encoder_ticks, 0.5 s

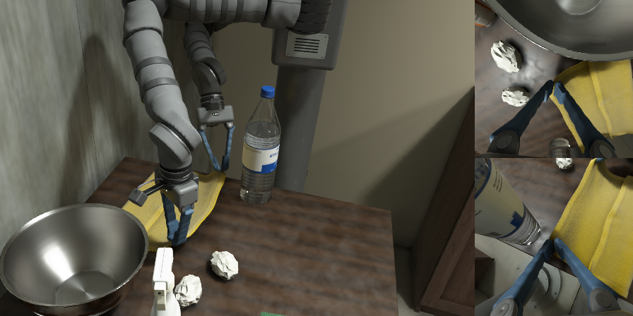R joints 61 -13 -102 91 81 -58 10, 210 332 802, -23 55 -80, 93 37 -1, 3. L joints 94 13 121 107 77 68 83, 274 608 799, -1 0 -100, 67 -75 0, 2. Camera 135 1292 1464, 3 -84 -55, -99 -8 7
2738,1901,888,3081,2967,1388,2164,3,3122,2198,3427,3264,2920,2821,2991,2

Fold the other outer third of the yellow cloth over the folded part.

2792,1862,886,3075,3008,1300,2324,5,3131,2171,3414,3282,2932,2826,3055,0
